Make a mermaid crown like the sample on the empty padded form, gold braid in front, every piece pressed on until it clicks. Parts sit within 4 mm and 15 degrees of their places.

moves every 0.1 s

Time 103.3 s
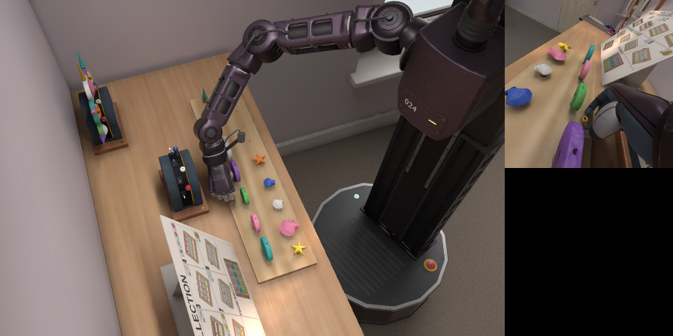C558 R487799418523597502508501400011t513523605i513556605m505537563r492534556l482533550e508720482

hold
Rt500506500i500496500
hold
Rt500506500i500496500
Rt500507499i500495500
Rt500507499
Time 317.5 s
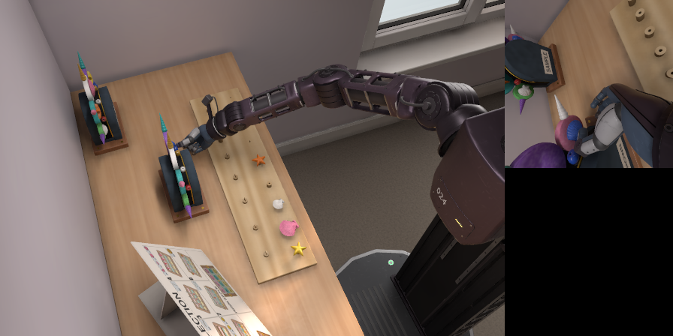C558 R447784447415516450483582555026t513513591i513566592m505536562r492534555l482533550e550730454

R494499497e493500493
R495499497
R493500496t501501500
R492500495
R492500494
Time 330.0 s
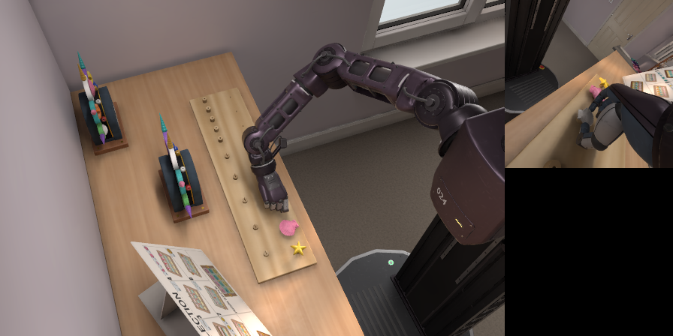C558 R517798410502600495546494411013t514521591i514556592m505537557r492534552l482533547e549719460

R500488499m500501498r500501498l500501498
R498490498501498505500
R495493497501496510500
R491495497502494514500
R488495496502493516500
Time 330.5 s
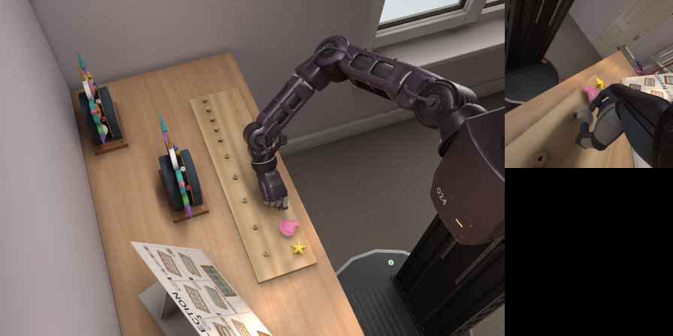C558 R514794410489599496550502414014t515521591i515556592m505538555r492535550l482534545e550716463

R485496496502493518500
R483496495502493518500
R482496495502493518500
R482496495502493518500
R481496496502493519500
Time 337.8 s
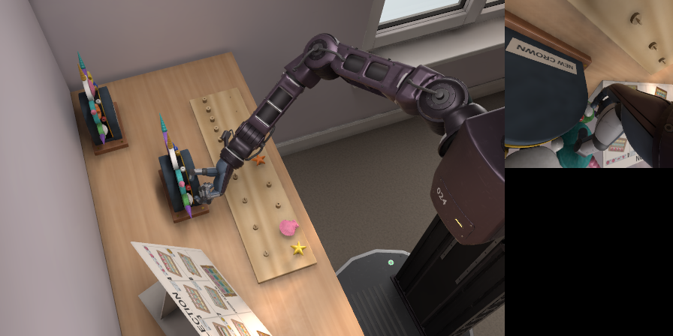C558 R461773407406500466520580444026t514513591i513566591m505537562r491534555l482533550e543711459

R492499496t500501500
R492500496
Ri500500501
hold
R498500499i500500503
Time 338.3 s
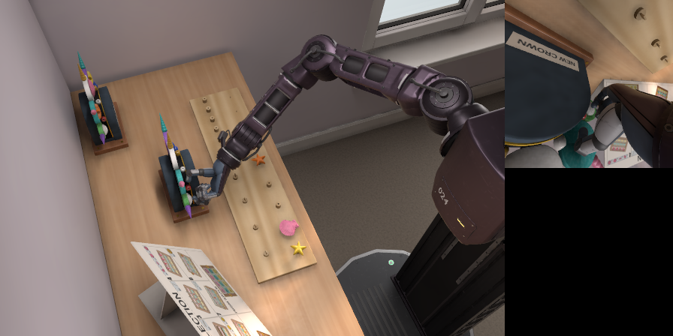C558 R460773406406500465521580444025t514514591i514565589m505537562r491534555l482533550e541710457

R502500501
R505500502i500501503
R507499502
R507499501i500501500
R506499501i500500499
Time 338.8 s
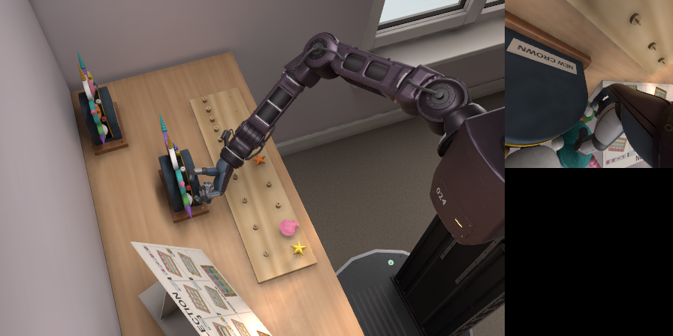C558 R462773407406500466521580444025t514514591i513566593m505537562r491534555l482533550e543711459

hold
hold
hold
R505500500
R508500501
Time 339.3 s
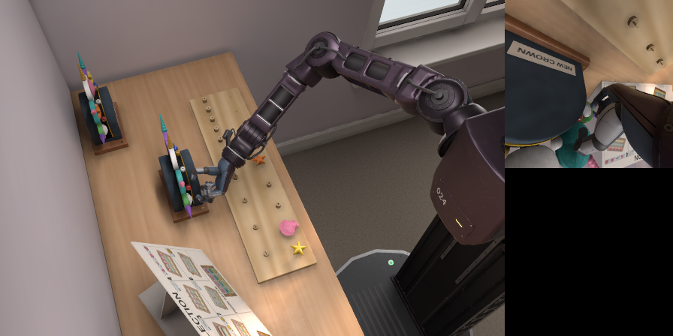C558 R463773408406500466520580444025t514514591i513565592m505537562r491534555l482533550e545711460

R506499501
hold
hold
hold
Ri500501501m500500501
Rt500496506i500506508m500500510
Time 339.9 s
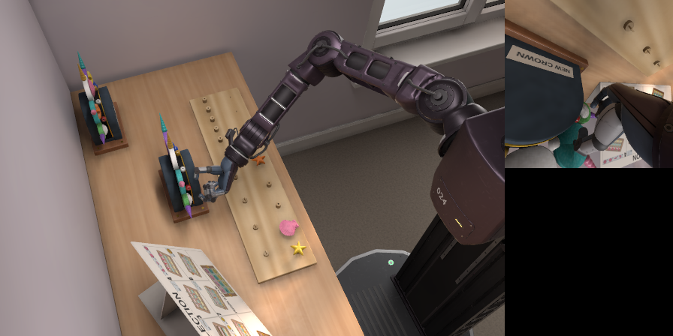C558 R464773408406500466520580444025t514514591i513566592m505537562r491534555l482533550e546711461

Rt501488512i502515512m499509527
Rt501480512i504518510m499533539
Rt500481506i506515504m500550531
Rt499488501i505508501m501540515
Rt498494499i503504500m501524502
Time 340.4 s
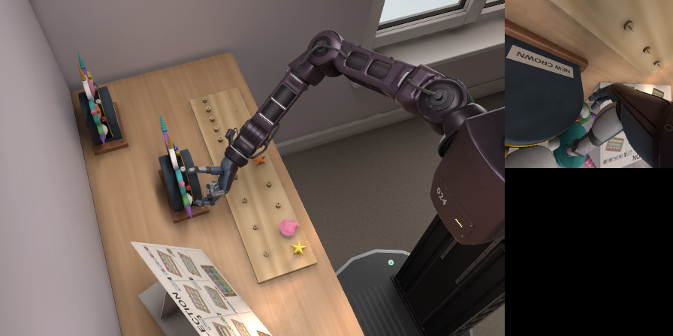C558 R464773408406500466520580444080t514492604i519588604m505580606r491534555l482533550e546711461

Rm501509500
hold
Rm500502500
hold
R505500500499501499500t500517501i500488501m500488500
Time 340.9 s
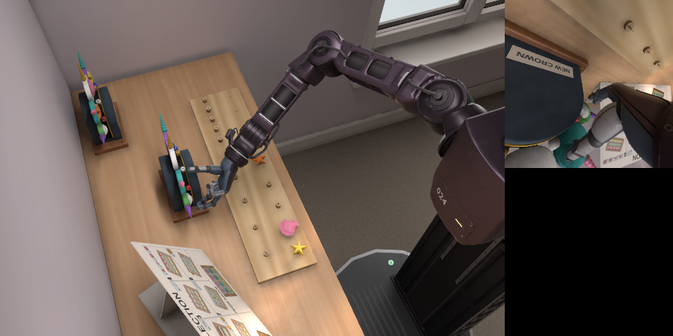C558 R464773408406500466520580444081t512490603i520589604m505589605r491534555l482533550e546711461

R511499501497503496500m500488500
R515499501495506492500t500514501i500488500m500489500
R517498499493508489500t500506500i500489500m500488500
R515498497492510487500t500507500i500490500m500489500
R511498495492510487500t500508500i500499500m500499500
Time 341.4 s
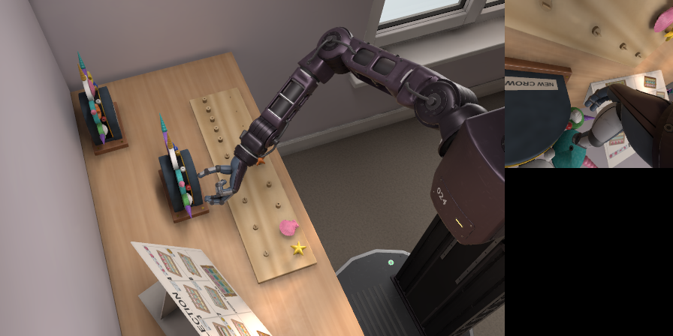C558 R471773409404512476525570433050t512508605i520570605m505570606r491534555l482533550e552712465

R509499495492510487500t500504500i500497500m500496500
R506498495492510486500t500503500
R504498495493510486500t500499500
R504499496493510486500t500504500
R504500498492510486500t500499500
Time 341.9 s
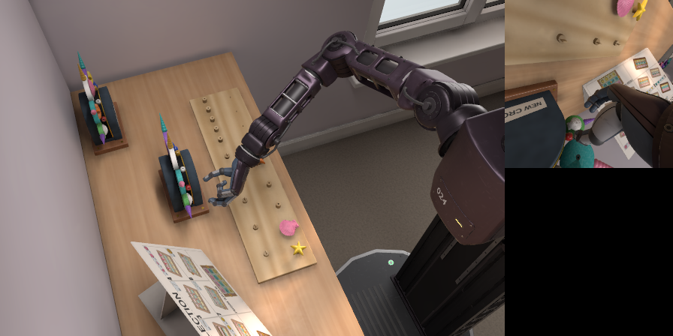C558 R474774408407537492527551419041t513514605i520567605m505567606r491534555l482533550e555716466

R504500499492510486500e496494500
R505500501493510486500e496494500
R505500502493509486500
R506501503493509486500
R507502505493510486500
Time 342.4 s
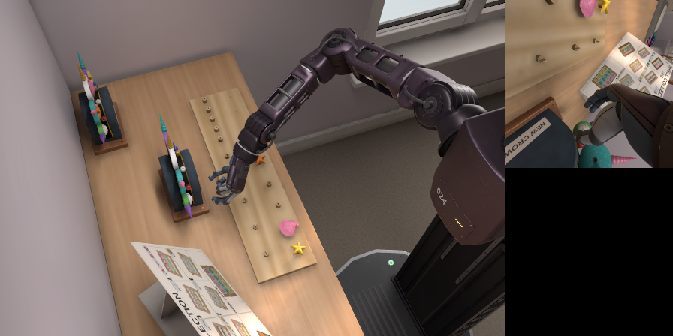C558 R477775409419559501523533408042t512512605i520567605m505567606r491534555l482533550e553713466

R508502508493510486500
R508503510493510485500
R509503511494510485500
R510503512494510485500
R512504514494510485500
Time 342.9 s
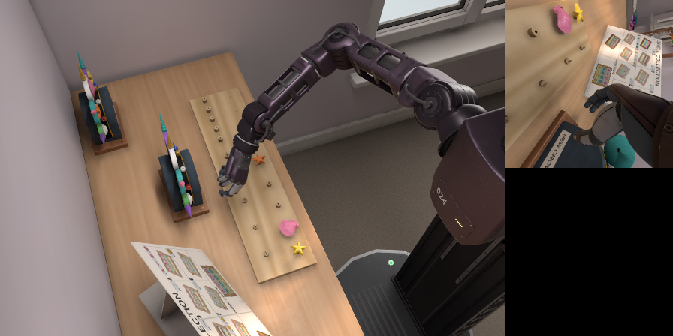C558 R482777416439579506511516402042t512512605i520567605m505567606r491534555l482533550e555711468

R513504516494510486500
R513504517494510486500
R514505519494510486500
R515506520494510486500
R517506522494510485500
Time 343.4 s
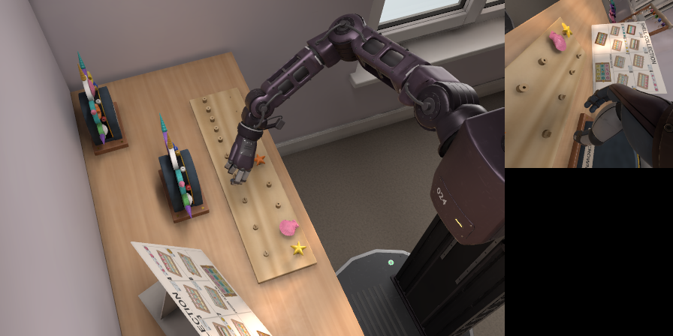C558 R490781426463593505495504400042t512512605i520567605m505567606r491534555l482533550e558707471

R517506523494510485500
R518507524495511486500
R518508524495511486500
R518507524495510485500
R516506521495509486500
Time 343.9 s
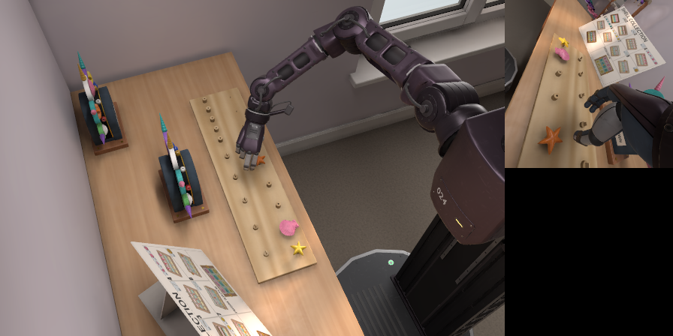C558 R501785439490600500476497403042t512512605i520567605m505567606r491534555l482533550e561704473

R513506516496508489500
R509504511498506493500
R507503507499503496500
R504502504
R502501502
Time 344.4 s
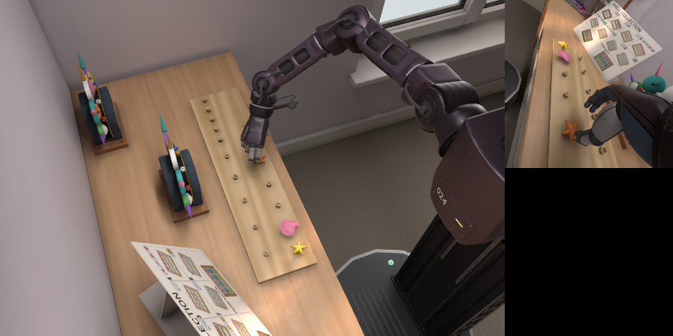C558 R505787444499600496469496405042t512512605i520567605m505567606r491534555l482533550e561703473

R501501500
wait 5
R500499499
hold
hold
R499505499
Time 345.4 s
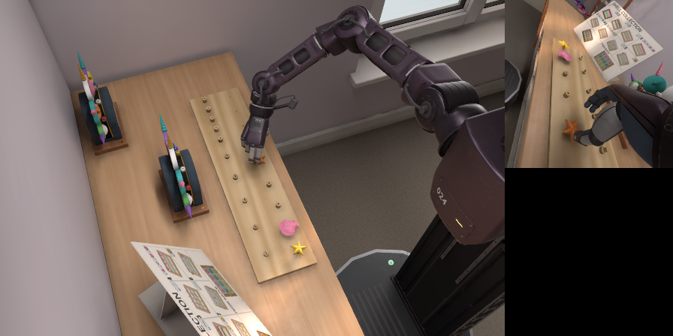C558 R505787444499600496469496405042t512512605i520567605m505567606r491534555l482533550e561704473

R499511500501501500500
R499514500
R500514500
R500512499
R500509499
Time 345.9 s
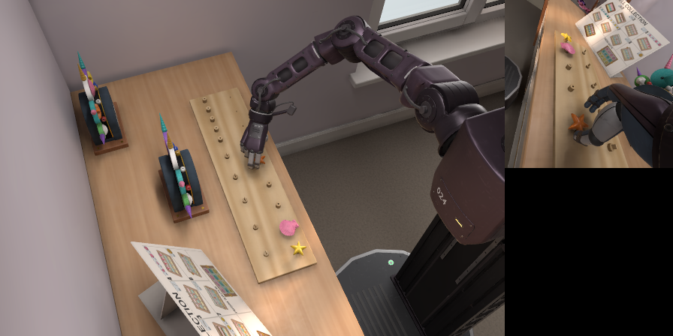C558 R504794445499600497468497405042t512512605i520567605m505567606r491534555l482533550e561709472

R501506499
R501503499
R500501499
hold
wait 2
Rt500505500i500495500m500494500
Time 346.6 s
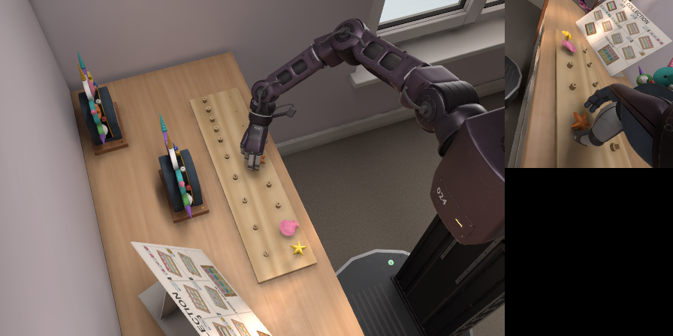C558 R504796445499600497468497405042t512512605i520567605m505567606r491534555l482533550e560711471

hold
Rt500505500i500495500m500494500
Rt500504500i500494500m500494500
Rt500504500i500494500m500494500
Rt500504500i500494500m500494500
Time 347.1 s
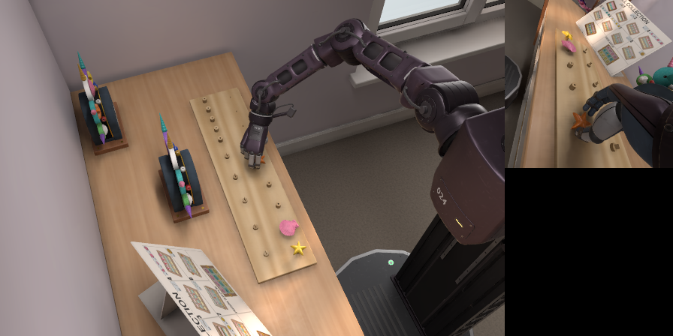C558 R504796445499600497468497405027t513518605i520559606m505557606r491534555l482533550e560711471

Rt500499500i500494500m500494500
Rt500499500i500494500m500494500
Ri500494500m500494500
Ri500493500m500494500
Ri500493500m500494500
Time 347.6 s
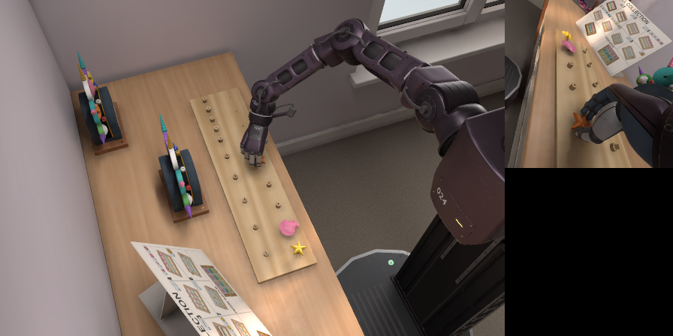C558 R504796445499600497468497405020t513517605i520551606m505548606r491534555l482533550e560711471

Ri500492499m500494499
Rt500504500i499495499m500498499
Rt501509499i499496498m500498498r500500499l500500499
Rt501510498m500498498r500500497l500500498
R500498500t500511498i499495498m500495498l501500498
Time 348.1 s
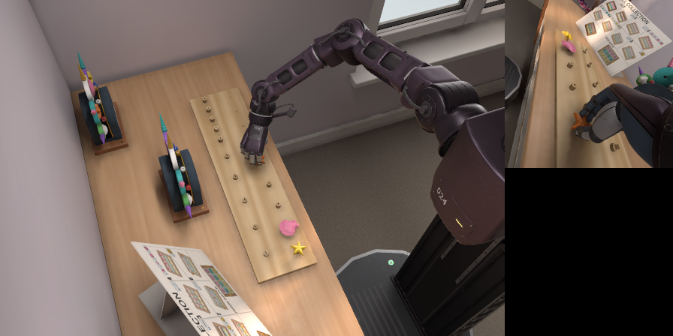C558 R504796445499600497468497405015t513519605i521547606m505545605r491534554l482533549e560711471

R500495499l501500498
R501492498r500500498l501501498
R501491499r500500498l500500498
R501489499
R498488496500498501500r500501498l500501499
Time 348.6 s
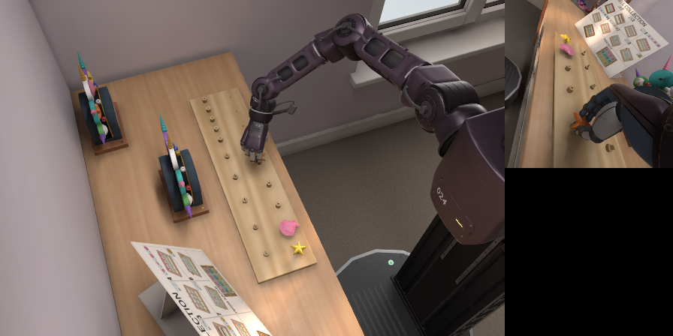C558 R504792445499600497468497405014t513519605i521546606m506545606r492534551l482533546e561708472

R494487491500495505500
R491487486500492509500
R488487482501490512500
R486486480501489514500
R485486479501489515500
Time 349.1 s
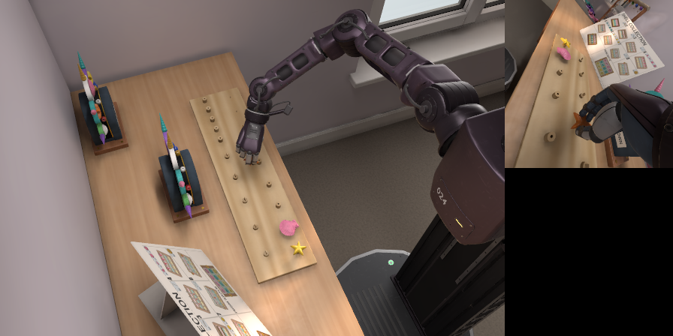C558 R498785437483598497483494402014t513519605i521546606m506545606r492535550l482534545e560705472

R485487479500489516500t501509499l500500499
R484487478500489516500
R484487478500489515500t502510498m499494497r500501499
R485488479500490515500
R485488480500491516500
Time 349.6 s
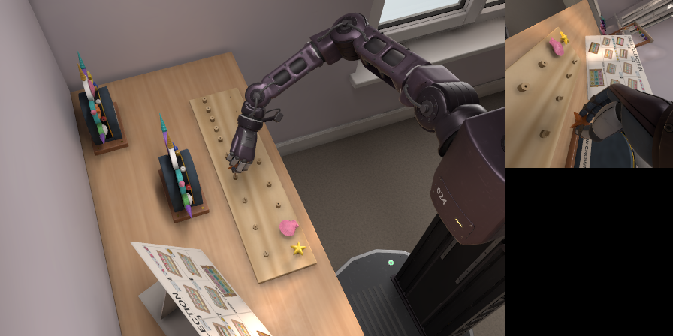C558 R489778426457590491505493400013t514520605i521546606m505545606r492535549l482534544e559707471

R486489480500491517500t500509498
R486489482500491517500
R486490483500491517500
R486490483500491517500
R488491484501492517500
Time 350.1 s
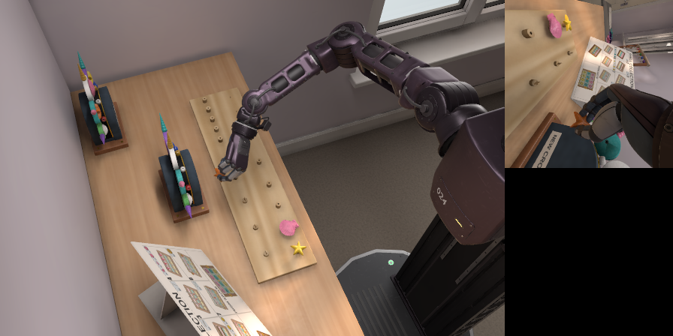C558 R480772417433572482523497403013t514520605i521546606m505544606r492536549l482534544e558712469

R489492486501493517500
R489493488500493517500
R490494489500493518500
R491494491501494518500
R492495493501495518500
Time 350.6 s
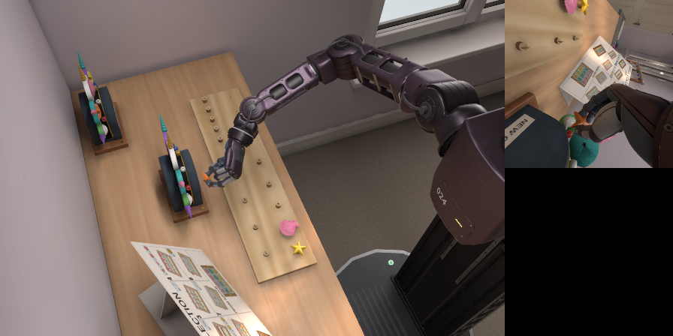C558 R474768411417548473535508407013t514520605i521546606m505544606r492536549l482534544e558720467

R492497495502495518500t499509498
R493498496502495519500
R494498498503496519500
R495499499503497518500
R494500501504498518500
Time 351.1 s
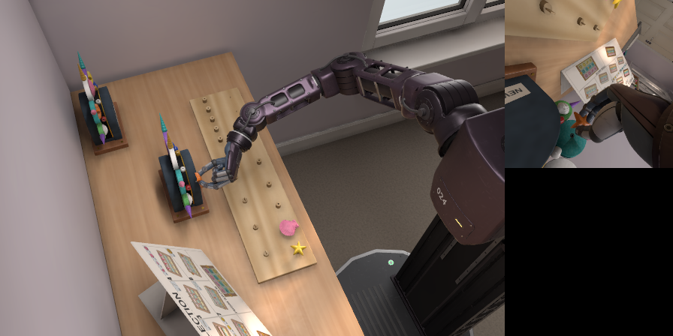C558 R470766409408520467537524410013t513520605i521546605m505544606r492536549l482534544e562730462

R494501501504498517500
R494502501504499514500
R494502500503500509500
R494501499502500505500
R495500498
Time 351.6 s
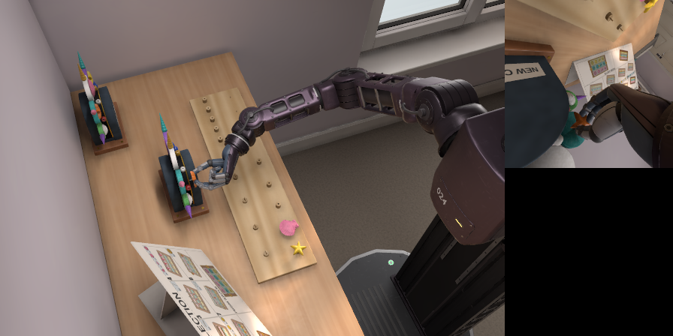C558 R466766410406501466532537413013t513520605i521546605m505544606r492536549l482534544e562737458

R497499498500500501500
hold
hold
hold
R496499499501499501500
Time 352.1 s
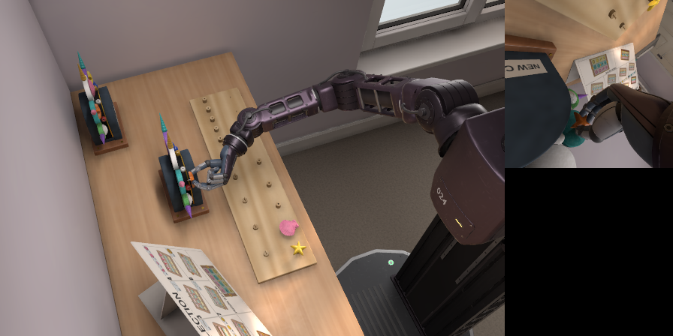C558 R465766409406500466532537413013t513520605i521546605m505544606r492536549l482534544e562737457

R492498498502498502500
R493499497
R495499497
R497499498
R498499499
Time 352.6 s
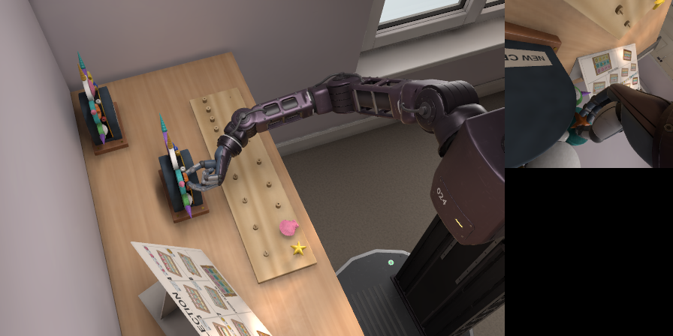C558 R462766409407499464533539414013t513520605i521546605m505544606r492536549l482534544e558737455

R498499499
R498499498
hold
Rt498508498
R500499500
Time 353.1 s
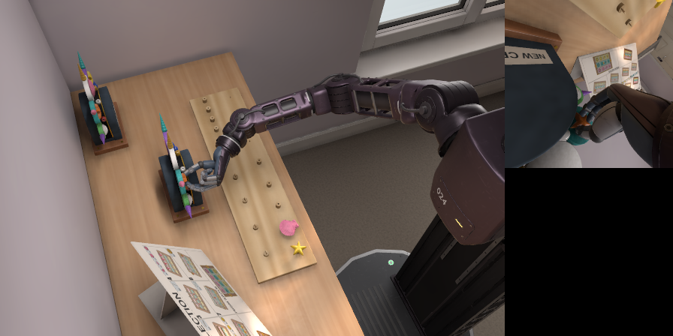C558 R461765408407499464533539414013t513520605i521546605m505544606r492536549l482534544e558738454

hold
hold
R499499499t500510498m500493496
R497499498t500511498
Ri498495499r500500499l500500499
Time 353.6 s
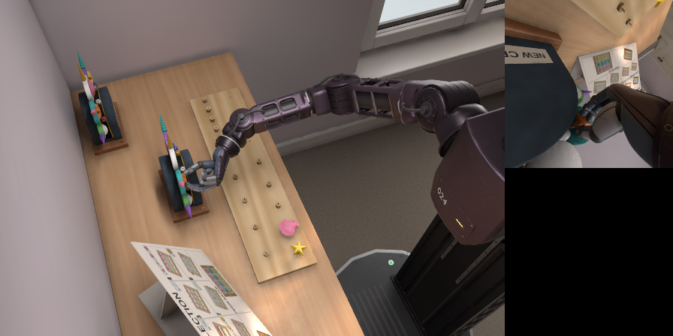C558 R461765408407499464533539414013t513520605i521546606m506545606r492536549l482534544e557738454

R496500499
Ri498494498
Rr500501499l500501499
hold
hold
R496500498500499500500t500505499i499497499m499496498
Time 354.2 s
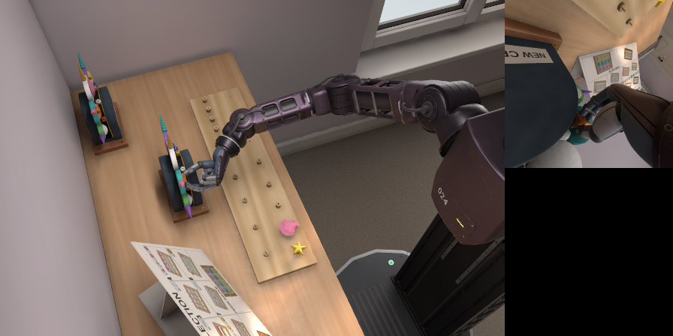C558 R461765408407499464532539414013t513520605i521546606m506545606r492536547l481535543e557738453

Rt500499500i500500501m500499500r500499500l500499500
Rt500498500i500502500m500502500
Rt500495500i500504500m501504500
Rt500490500i500515499m500516499r500500501l500500501
Rt501489500i500517497m500517499r500499503l501499502
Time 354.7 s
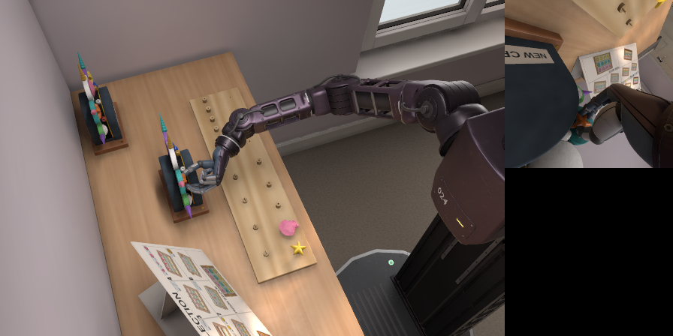C558 R461766408407499464533539414023t512518604i521551607m506555605r492535548l481535543e557738453

Ri498515495m499514499l501499505
Rt500491500i499509497m499503500r500499505
R499499499t500491501i499500501m499498501r500499504
R503499501t500491501i500497502r500500504
R507499502t500492501m500498500r500500502l500500501
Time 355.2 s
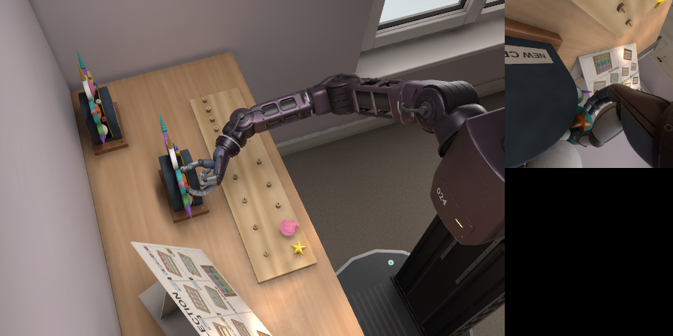C558 R461765409407499464533539414040t513509604i520562605m505561606r492534554l482534548e558738454

R510500502t500499500i500497500r500500502l500500501
R510500499t500508500l500500501
R507502494t500511500i500499500l500500501
R504503491l501499501
R501504492
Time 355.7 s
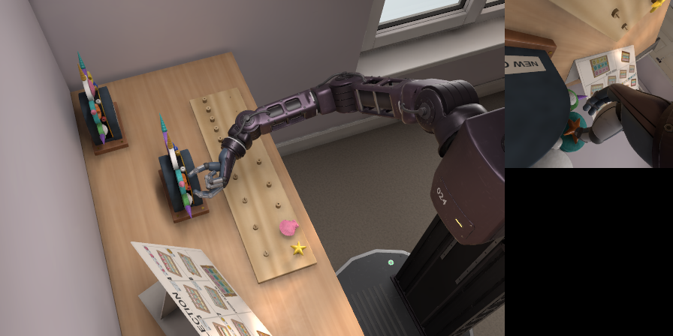C558 R465767407407499464533539414030t513518605i520559605m505560605r492534555l482533550e560738455

R498502494
R495500495
R493499496
R490499495
R489500494t499500500
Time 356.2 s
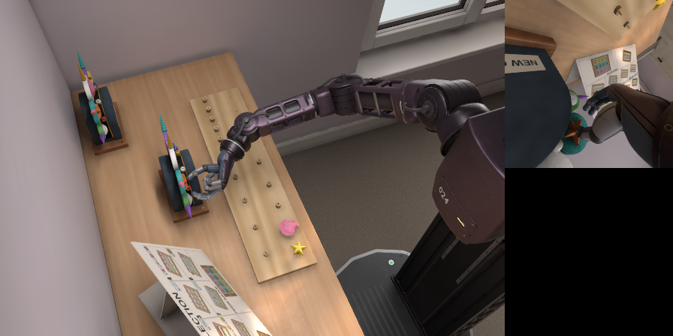C558 R464767406407499464532539414028t513520604i520559605m505560605r492534555l483533550e559739454

hold
R492500495
R496499497
R500499498t500500501
R503499499
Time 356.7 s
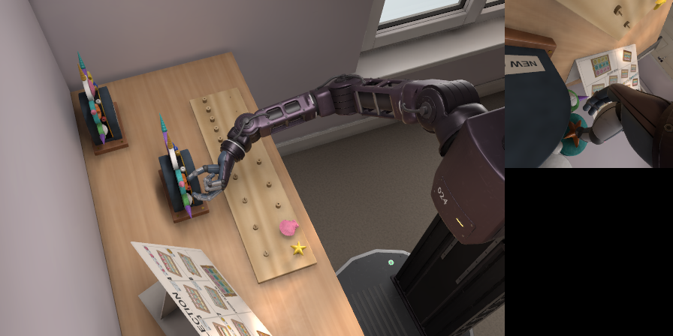C558 R464767406406499465532539414029t513518604i520559605m505560605r492534555l483533550e560739454

R505499500t500501501
R505499500
R504499500
R502499500
hold
